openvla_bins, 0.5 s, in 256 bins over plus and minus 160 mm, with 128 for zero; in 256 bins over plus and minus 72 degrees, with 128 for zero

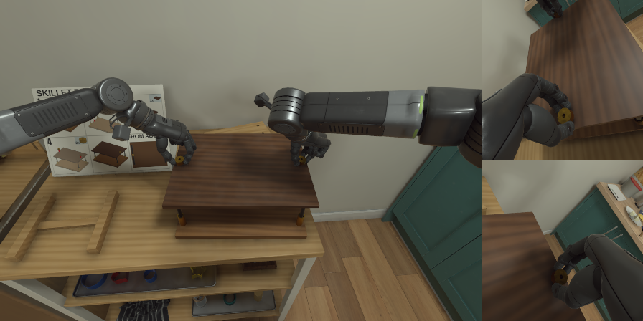R 164 -4 635, -1 72 70, 81 -41 43, 18, tips 13 30 124, 23 62 125, 6 63 125, -10 43 56, -22 41 51. L -169 -3 633, 0 72 69, -96 20 -21, 18, tips 15 -31 124, 24 -63 125, 6 -64 125, -10 -43 56, -22 -42 51. Base. Head 0 44. Camera 1129, 0 -72 -69

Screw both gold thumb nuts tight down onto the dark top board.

128 128 128 128 148 148 7 129 129 128 128 128 128 128 127 128 128 128 128 128 128 128 128 127 128 129 146 145 6 128 130 129 128 127 128 128 126 129 128 128 128 128 128 128 128 128 128 128 128
